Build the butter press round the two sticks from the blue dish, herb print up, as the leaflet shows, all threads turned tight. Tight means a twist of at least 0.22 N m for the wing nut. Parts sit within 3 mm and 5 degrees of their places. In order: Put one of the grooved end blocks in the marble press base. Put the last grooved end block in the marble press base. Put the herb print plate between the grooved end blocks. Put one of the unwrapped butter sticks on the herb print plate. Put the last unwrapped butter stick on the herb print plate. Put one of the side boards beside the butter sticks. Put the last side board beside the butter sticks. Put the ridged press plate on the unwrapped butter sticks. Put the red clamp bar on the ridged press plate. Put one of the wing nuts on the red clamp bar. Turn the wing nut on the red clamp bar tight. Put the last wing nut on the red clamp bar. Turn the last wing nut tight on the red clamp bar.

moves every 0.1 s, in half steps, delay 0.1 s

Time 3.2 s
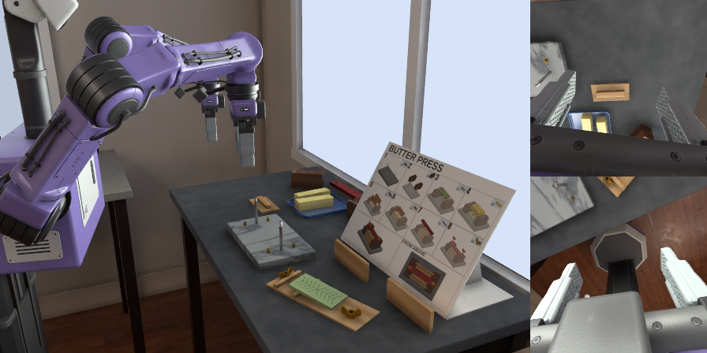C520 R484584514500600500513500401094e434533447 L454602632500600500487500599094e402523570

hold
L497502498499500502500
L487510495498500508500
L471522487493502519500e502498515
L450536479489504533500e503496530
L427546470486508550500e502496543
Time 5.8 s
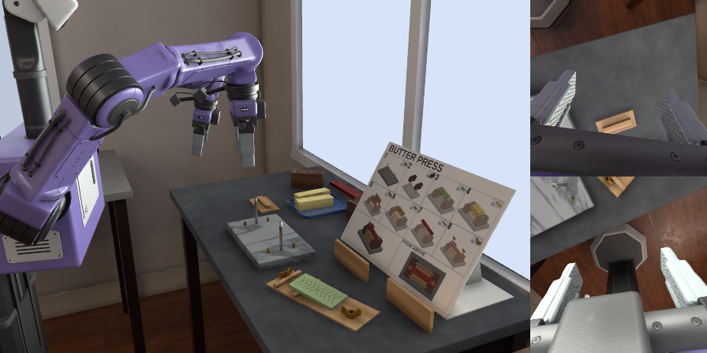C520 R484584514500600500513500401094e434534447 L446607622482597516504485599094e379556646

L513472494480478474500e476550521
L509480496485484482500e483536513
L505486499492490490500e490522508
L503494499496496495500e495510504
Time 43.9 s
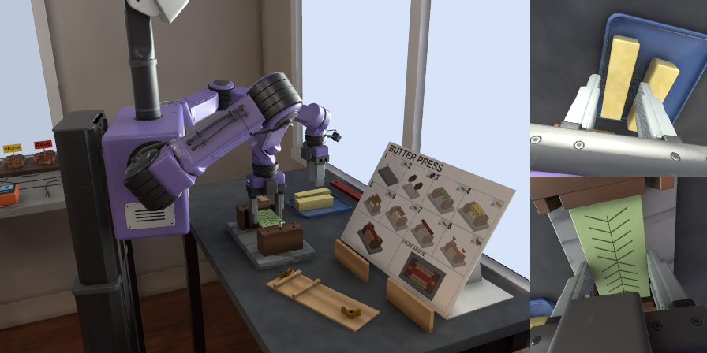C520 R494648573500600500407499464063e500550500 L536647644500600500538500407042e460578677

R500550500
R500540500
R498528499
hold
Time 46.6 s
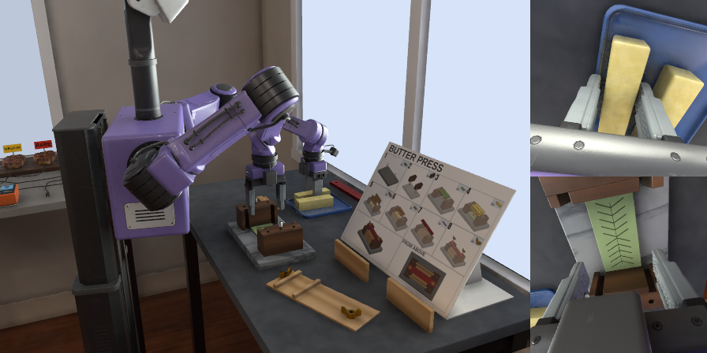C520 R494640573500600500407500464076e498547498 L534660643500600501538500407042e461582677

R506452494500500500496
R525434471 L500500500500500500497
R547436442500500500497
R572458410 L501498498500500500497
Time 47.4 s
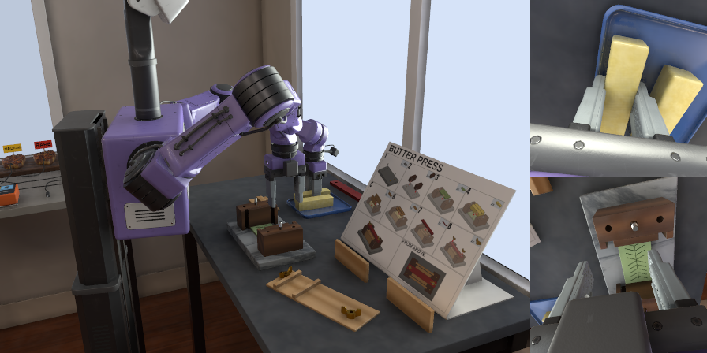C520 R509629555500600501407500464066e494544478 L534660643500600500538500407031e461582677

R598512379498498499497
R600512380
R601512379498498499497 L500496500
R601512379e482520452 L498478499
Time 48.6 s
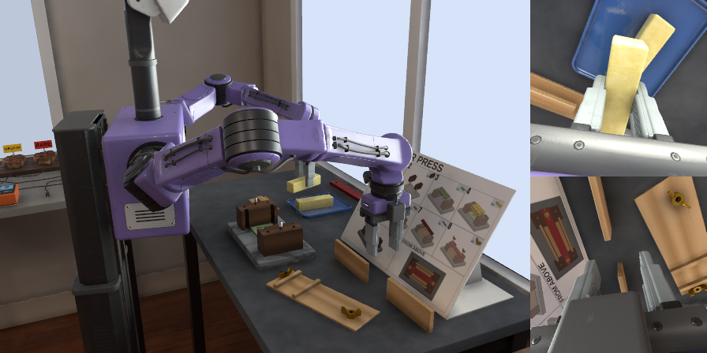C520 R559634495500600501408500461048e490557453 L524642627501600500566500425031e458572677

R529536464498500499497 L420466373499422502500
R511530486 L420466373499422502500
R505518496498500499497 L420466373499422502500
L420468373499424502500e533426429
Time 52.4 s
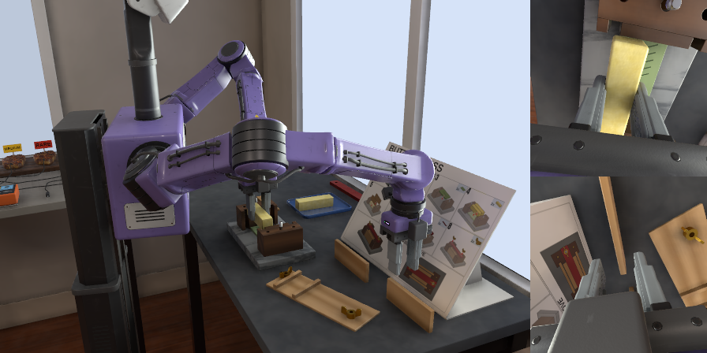C520 R566640487500600500408500461036e493561454 L489645569500600500593500536031e476546640

L500542500
L499530502500502500500
L500516500
hold
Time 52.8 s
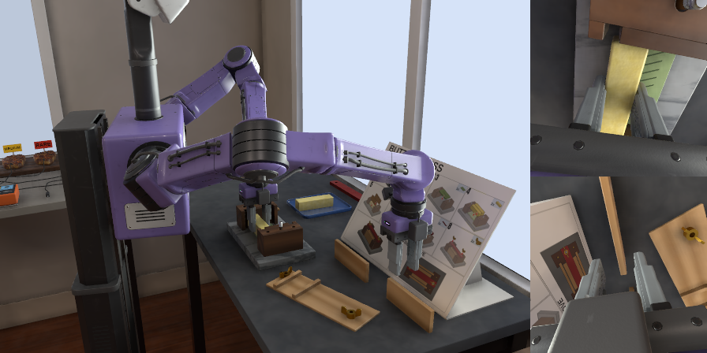C520 R566640487500600500408500461036e493561454 L489653569500600500594500535031e480549637

hold
hold
L498500499500500500507
hold
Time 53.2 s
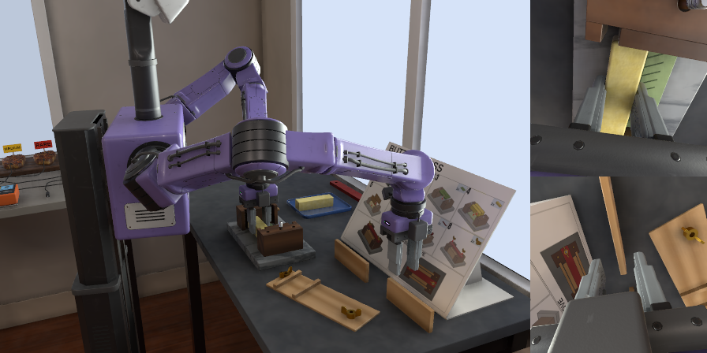C520 R566640487500600500408500461036e493561454 L489654569500600500594500535031e480549637

hold
hold
L499496502
L501476503500498500500
L503452507500496500500e478482522
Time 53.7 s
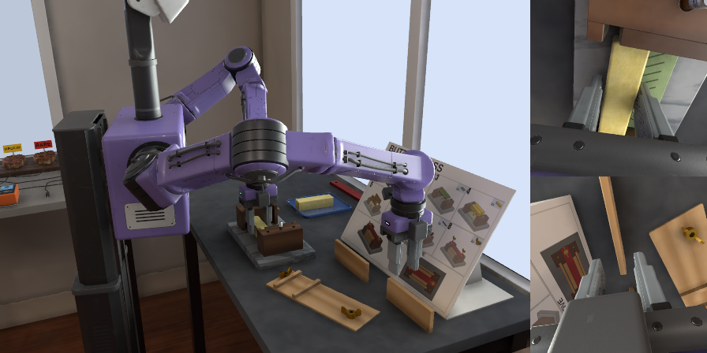C520 R566640487500600500408500461036e493561454 L489654569500600500594500535038e480549637

L518428525500482500500e461472542
L534420548500464500500e447468557
L554438577500444500500e445474565
L566464596500430500504e448486564
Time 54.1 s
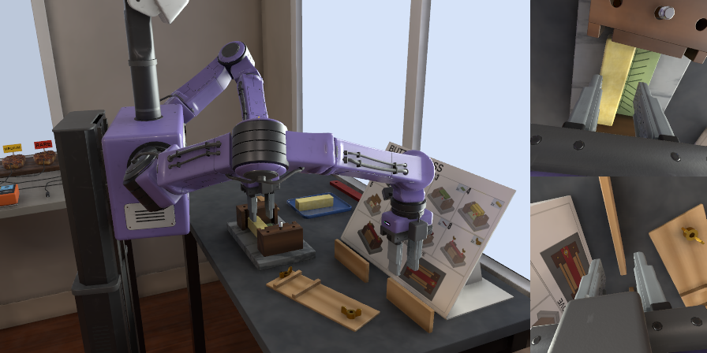C520 R566640487500600500408500461036e493561454 L492643573500600500590500543038e474545643

L575482608502420501500e455496559
L579490613502416501500
L579492613502416501500
L579494613500416500500
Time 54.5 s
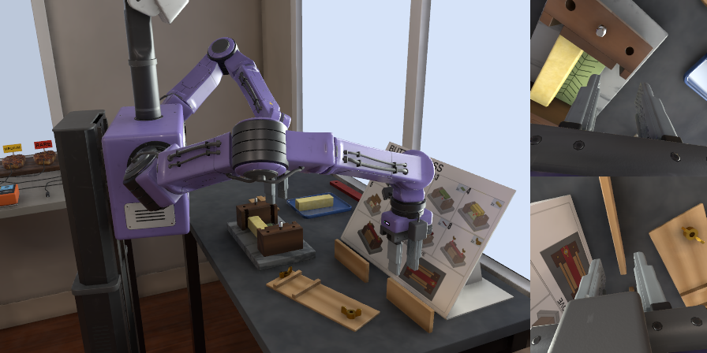C520 R566640487500600500408500461036e493561454 L504638590499600499563501577042e466543653

L579494613501416498500e476504528
L581494614501416498500
L579494613503418499500
L577496609502420501500
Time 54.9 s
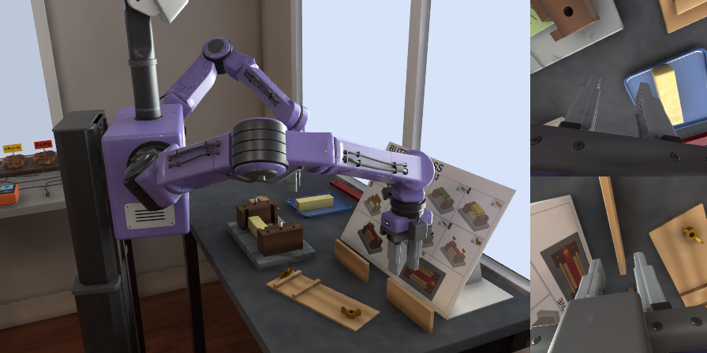C520 R566640487500600500408500461036e493561454 L517637609500600499519501598042e461544659

L564518592502432501500
L548542571501448498500e522524502
L531558542501470498500e525528501
L514558520501486498500e523526500
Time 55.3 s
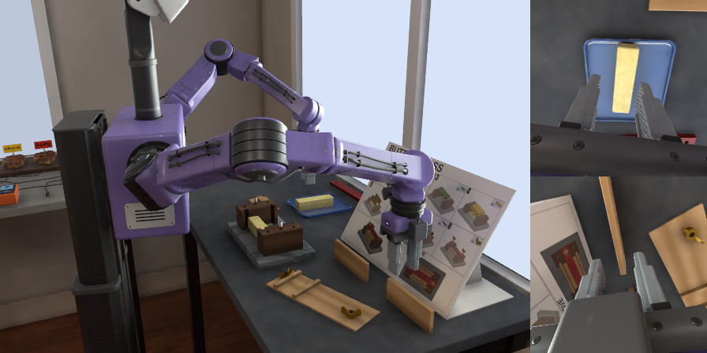C520 R566640487500600500408500461036e493561454 L528639625499600499478501597042e462546659

L504540505e517516499
L500520500
hold
hold
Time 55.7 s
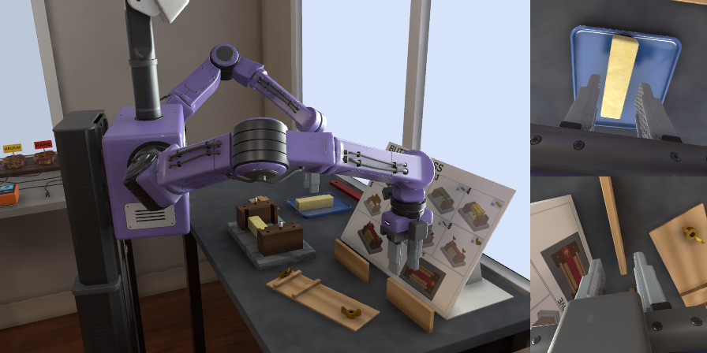C520 R566640487500600500408500461036e493561454 L530647628500600499471501596042e466549659

hold
L503520502
L508538502
L510550503
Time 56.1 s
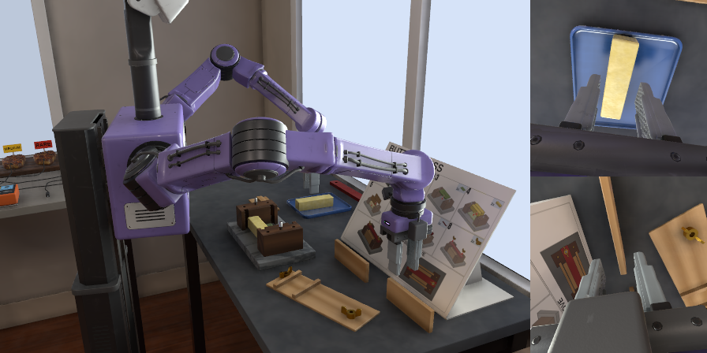C520 R566640487500600500408500461036e493561454 L530648628500600499472501596042e466549659

L510550503
L503548502
L502542501
L500528500
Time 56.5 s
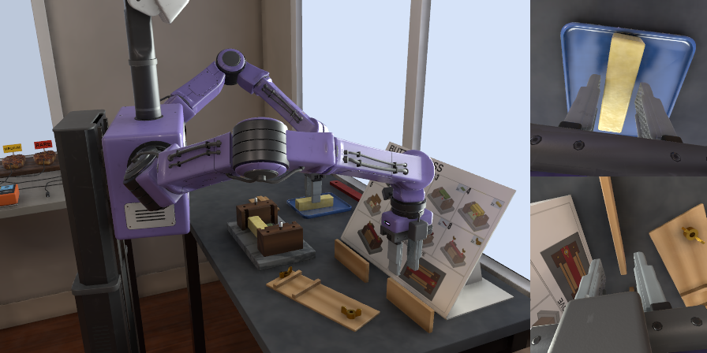C520 R566640487500600500408500461036e493561454 L532656628500600499472500596042e470553658

hold
hold
hold
hold
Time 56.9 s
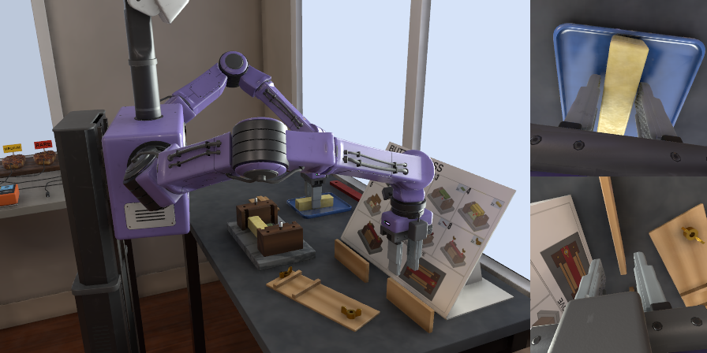C520 R566640487500600500408500461036e493561454 L532660628500600499472501596042e471555658

L500500500500500500497
L500500500500500500496
hold
L500498500500500500497
Le500506504
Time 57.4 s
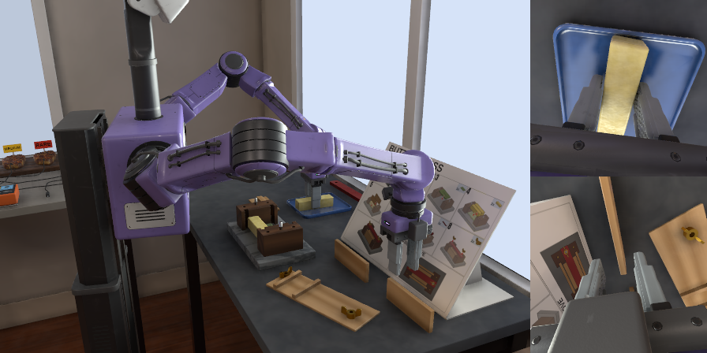C520 R566640487500600500408500461036e493561454 L532660628500600499472501596038e471555658

L500498500500500500497
hold
L500500500500500500497
hold
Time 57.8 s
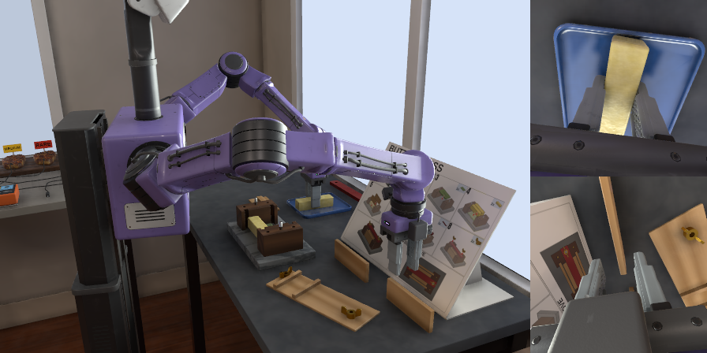C520 R566640487500600500408500461036e493561454 L532660628500600500472500596032e471555658

hold
L500488500
L498464499500498500500
L492434486500488500500
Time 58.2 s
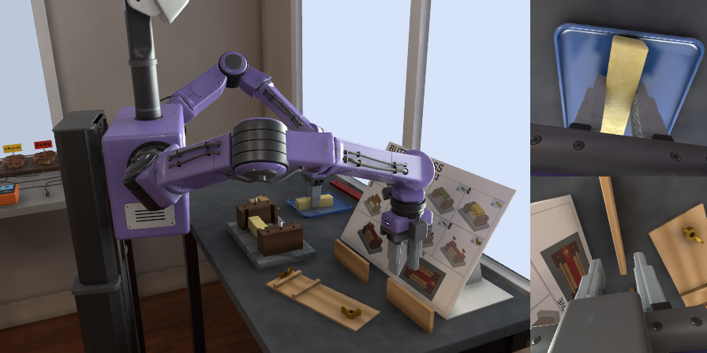C520 R566640487500600500408500461036e493561454 L532659628500600500472500596030e471555658

L479412464500470500500
L465414437500448500500e469430465
L453436416500430500500e478430447
L448458401500420500500e485432428
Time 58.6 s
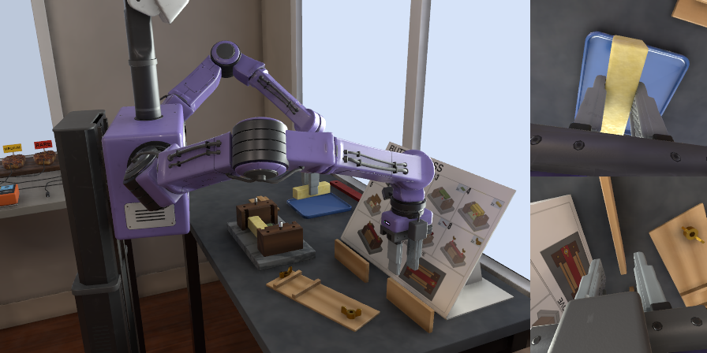C520 R566640487500600500408500461036e493561454 L528646621500600500453501588030e467546656

L443472396500414500500e489432414
L442476395499412502500e485436405
L442476395499412502500e481440400
L442476395499412502500e476446397
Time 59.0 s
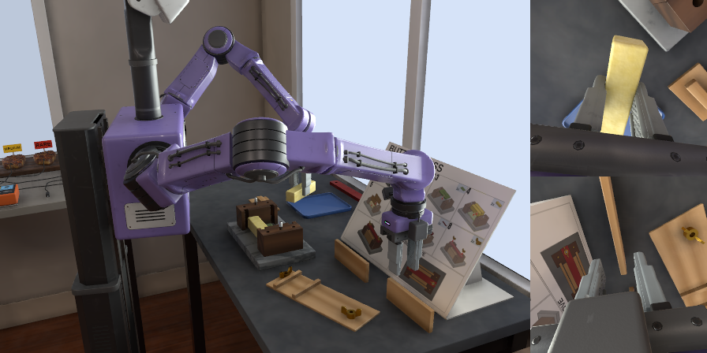C520 R566640487500600500408500461036e493561454 L519641604501600500417501555030e464534642

L442476395500412500500e469452395
L442476395500412500500
L442476395500414500500
L447480403498420499500
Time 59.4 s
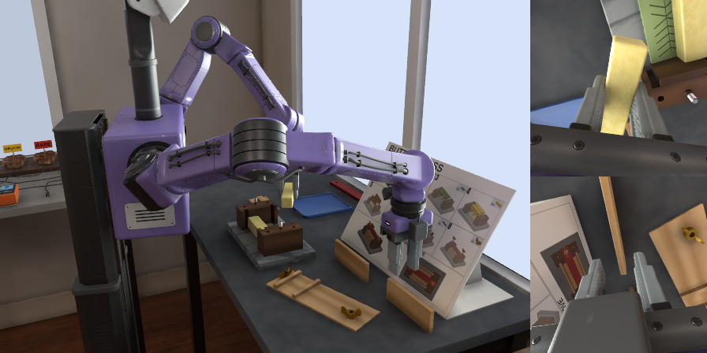C520 R566640487500600500408500461036e493561454 L509636586501600500400501507030e459526624

L453486416497430501500
L465502437497448501500
L480522463499468502500
L491530483
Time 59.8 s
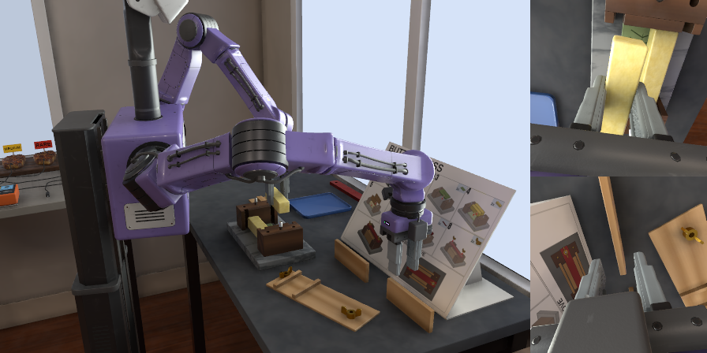C520 R566640487500600500408500461036e493561454 L502635573501600500405501468030e452522609

L497522493
L499510497
hold
hold
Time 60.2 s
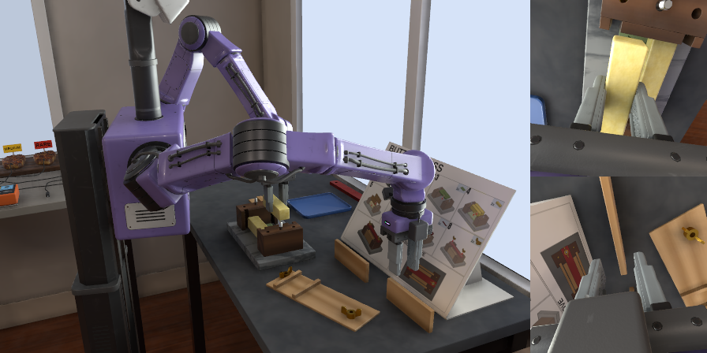C520 R566640487500600500408500461036e493561454 L501639571500600500406500465030e454523605

hold
hold
L500504500e504502505
L499506502e507502504
L499510502e506504501
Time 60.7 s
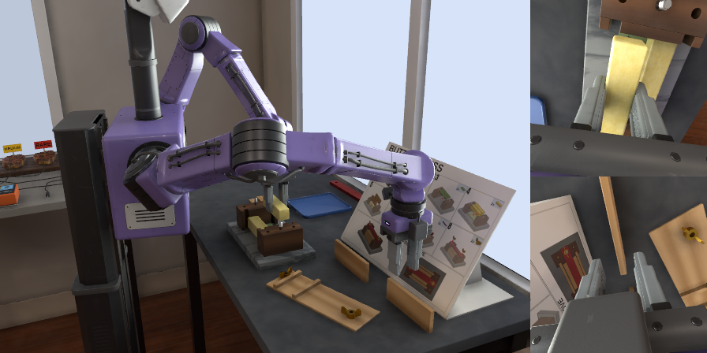C520 R566640487500600500408500461036e493561454 L501639571500600500406500465030e454523605

L500510500e507504497
L500512500e508504495
L500510500e507502497
L500508500
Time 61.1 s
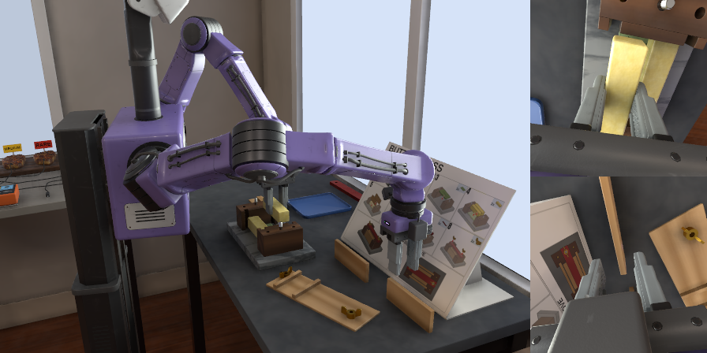C520 R566640487500600500408500461036e493561454 L501641571500600500406500465030e455524605

hold
hold
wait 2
L497504501
L497508501
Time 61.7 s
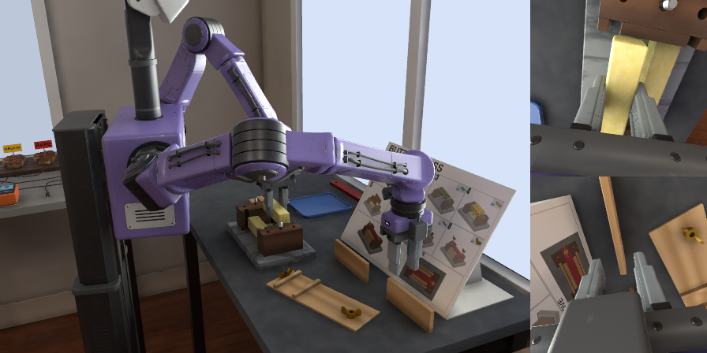C520 R566640487500600500408500461036e493561454 L501642571500600500406500465030e456524605

L499510502
L500512500
L500512500
L500512500
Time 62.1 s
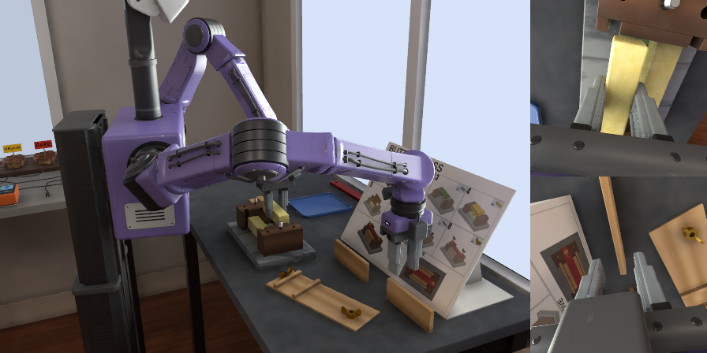C520 R566640487500600500408500461036e493561454 L501643572500600500406500465030e457525604

L500512500
L500512500
L500512500
L500512500
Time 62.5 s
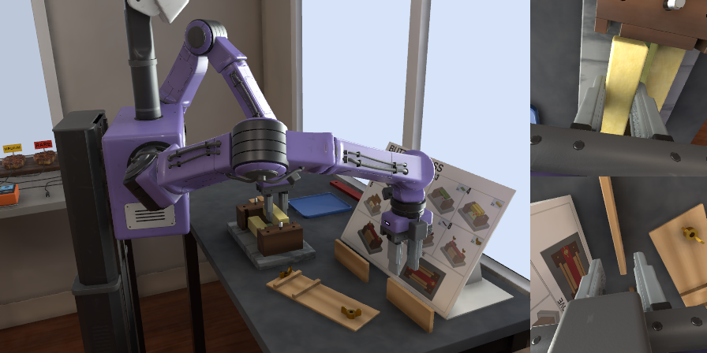C520 R566640487500600500408500461036e493561454 L501646571500600500406500465030e458526603

L500512500
L499512502
L499512502
L499512502
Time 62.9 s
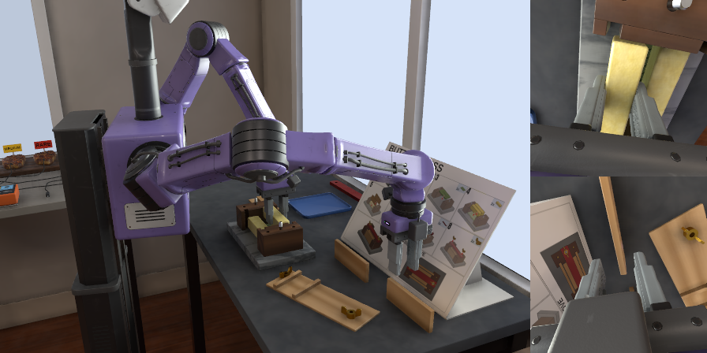C520 R566640487500600500408500461036e493561454 L501648571500600500406500465030e459527602

L500512500
L500510500
hold
L498504499
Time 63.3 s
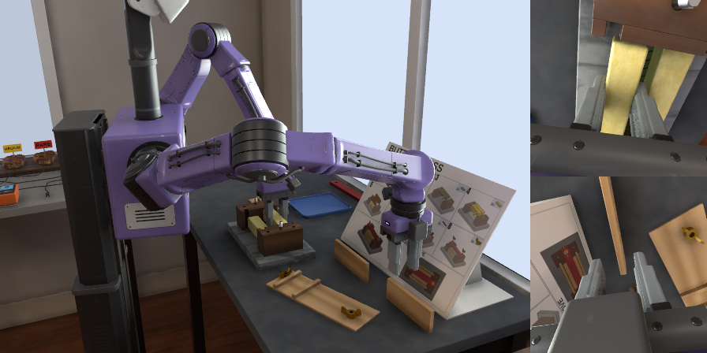C520 R566640487500600500408500461036e493561454 L501650572500600500406500465030e460528601

hold
hold
L500498500
hold
L500502500
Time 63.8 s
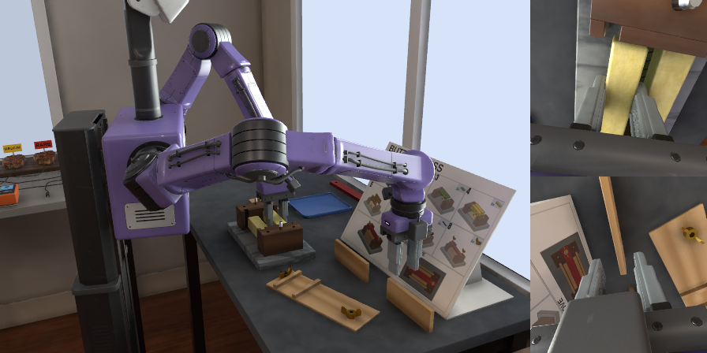C520 R566640487500600500408500461036e493561454 L501651571500600500406500465030e461528601

L500508500
L500514500
L500516500
L500512500
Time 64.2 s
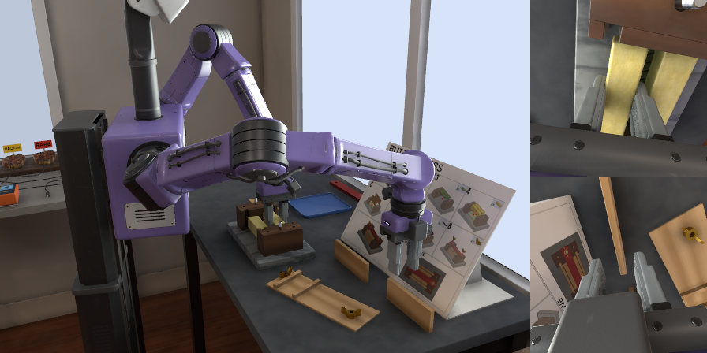C520 R566640487500600500408500461036e493561454 L501652571500600500406500465030e461529600

L499506502
L499502502501498498507
hold
hold
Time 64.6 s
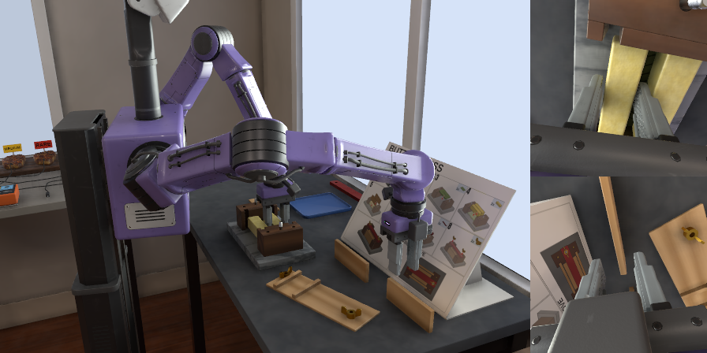C520 R566640487500600500408500461036e493561454 L501653572500600500406501465037e462529599

hold
hold
hold
L500486500
L500472500
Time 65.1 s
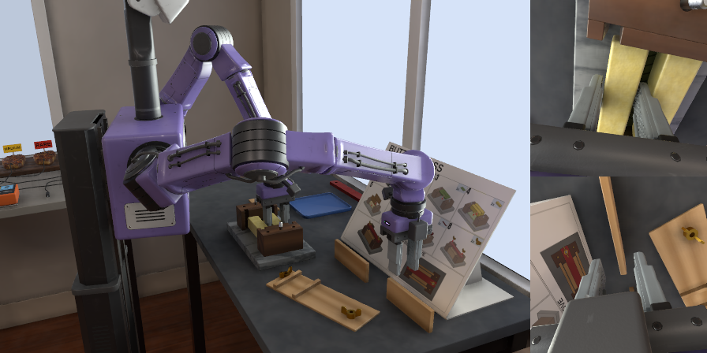C520 R566640487500600500408500461036e493561454 L501653572501600501407501464037e462529599

L500462500
L497462501e483482525
L488472497e483486520
L476484497e482488510
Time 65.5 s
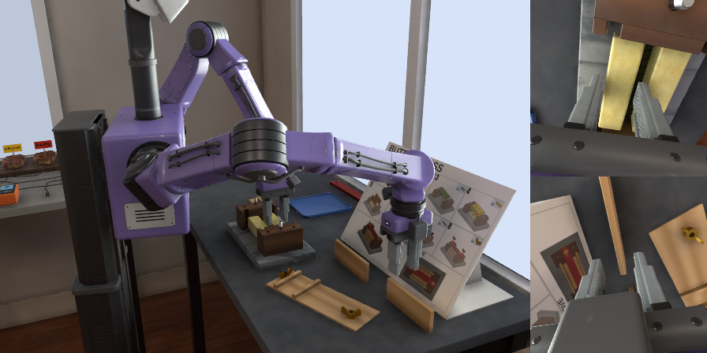C520 R566640487500600500408500461036e493561454 L501647571501600501407501464037e459527601

L468494495e481490500
L468498495499500502540e481490496
L474500496499500502540e488494497
L487500499500500500540
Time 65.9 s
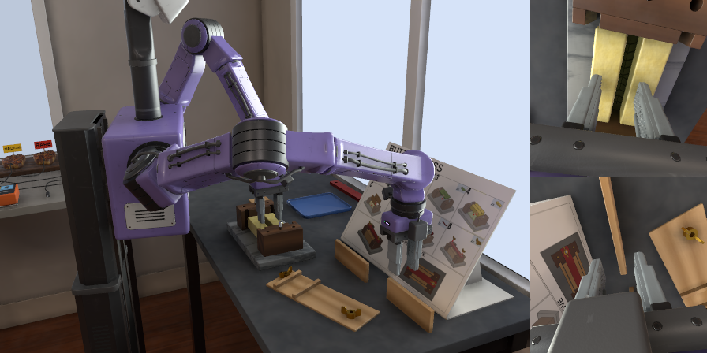C520 R566640487500600500408500461036e493561454 L496646571500600500407501464055e456525602

L496500500500500500519
hold
hold
L500504500
L500516500
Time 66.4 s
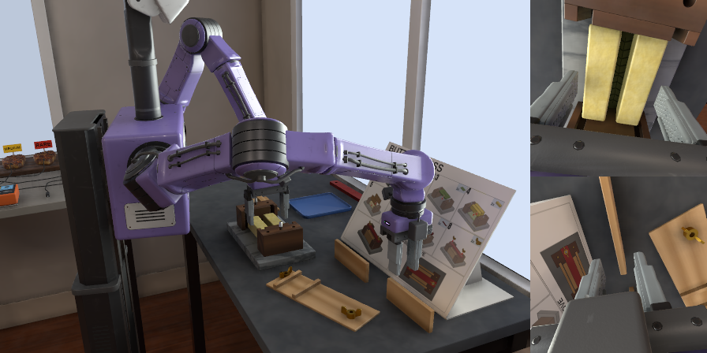C520 R566640487500600500408500461036e493561454 L495646571501600500407501464089e455524602

L500532500
L500540500
L500538500
L500524500
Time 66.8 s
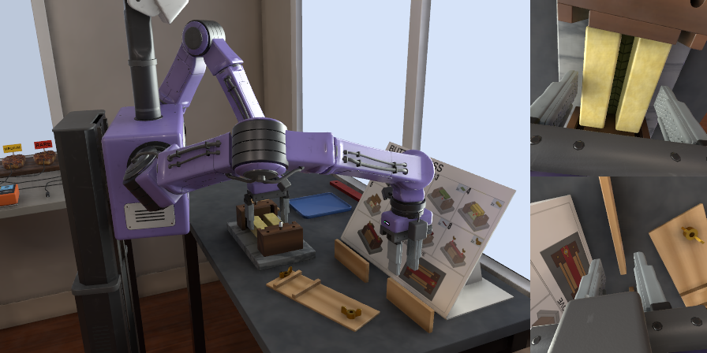C520 R566640487500600500408500461036e493561454 L495650570500600500407500464089e457526599

hold
hold
hold
L500500500500500500484
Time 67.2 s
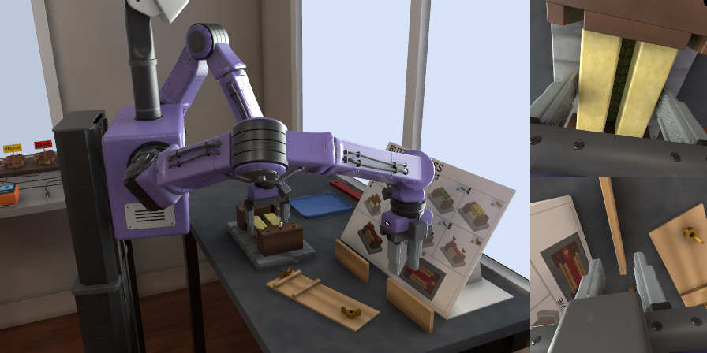C520 R566640487500600500408500461036e493561454 L495653570500600500407501464089e459528598

hold
hold
hold
L499500502500500500490
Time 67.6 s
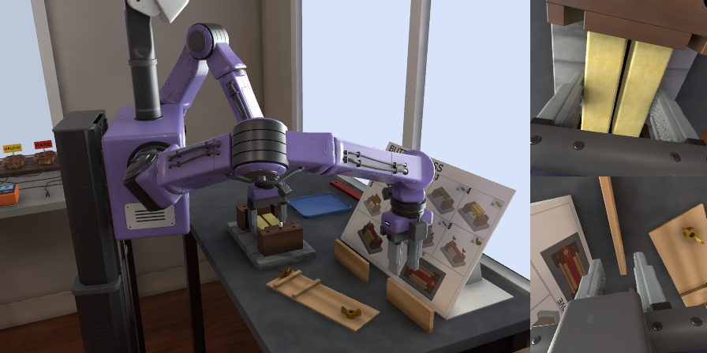C520 R566640487500600500408500461036e493561454 L495654570500600500407500464073e459528598

hold
hold
hold
L500500500500500500513
hold
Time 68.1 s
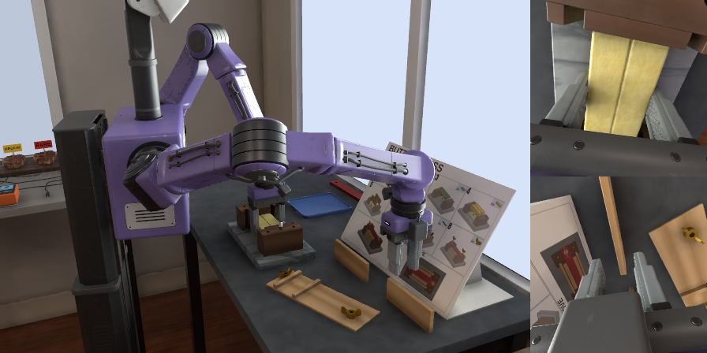C520 R566640487500600500408500461036e493561454 L495654571500600500407500464063e459528598

hold
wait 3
R500518500500500500491 L500484500
R500538500500500500488 L500466500
R500550500 L500446500
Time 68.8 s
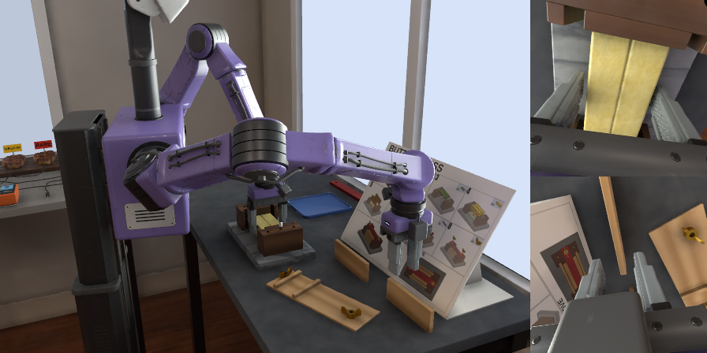C520 R566640487500600500408500461035e493561454 L495653571500600500407500464076e459528598

R499550502 L499436502
R499546502 L499440502e466476533
R497540501 L497452501e476482528
R500528500 L498472499
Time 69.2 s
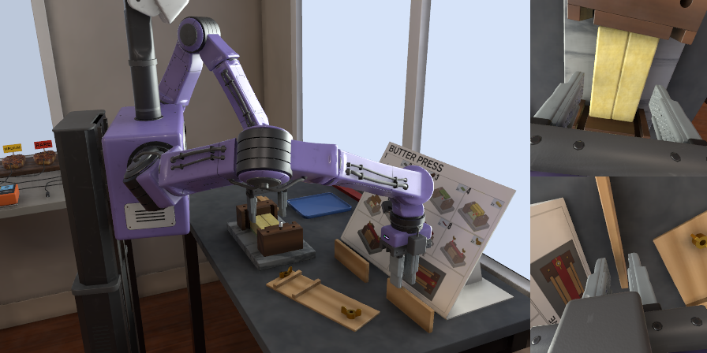C520 R566649487499600500408500461024e495564454 L495643571501600500407501464076e453523603

hold
hold
hold
hold
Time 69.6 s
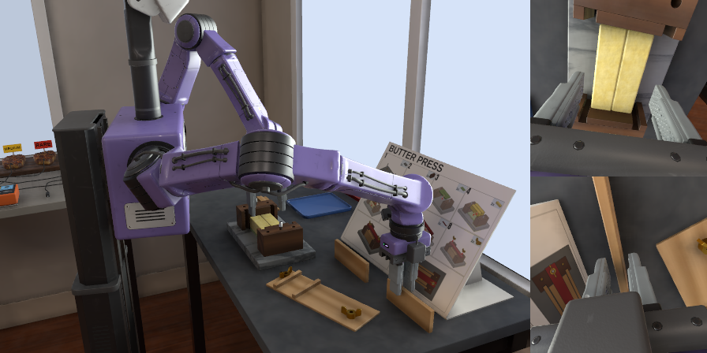C520 R566652487500600500408500461024e495566454 L495640570500600500407500464076e451522605

R497500501500500500476 L501474503500502500470
L501450505500506500500
R500500500 L499436518500524500500
L496440535500544500500
